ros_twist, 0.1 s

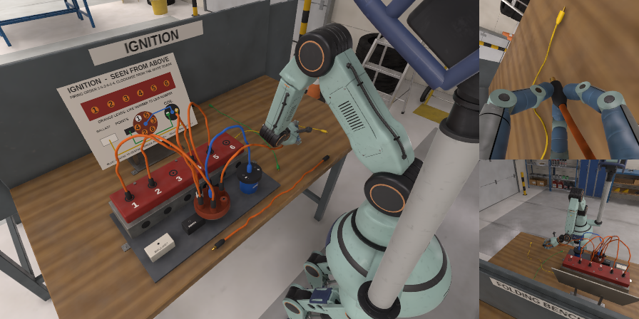R 378 -283 910, 3 -84 -54, -3 54 -84, 12, tips 0 -16 146, 11 7 146, -11 7 146. Base. Camera 31 580 1621, 43 -58 -69, -80 -60 1

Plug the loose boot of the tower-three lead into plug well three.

twist: {linear: {x: 0.012, y: 0.169, z: 0.177}, angular: {x: 0.18, y: 0.00, z: 0.19}}
gripper: {position: 0.000}
thumb: {thumb_x: 0.000, thumb_y: 0.000, thumb_z: 0.000}
index: {index_x: 0.000, index_y: 0.000, index_z: 0.000}
middle: {middle_x: 0.000, middle_y: 0.000, middle_z: 0.000}
cmd_vel: {linear: {x: 0.000, y: 0.000}, angular: {z: 0.00}}
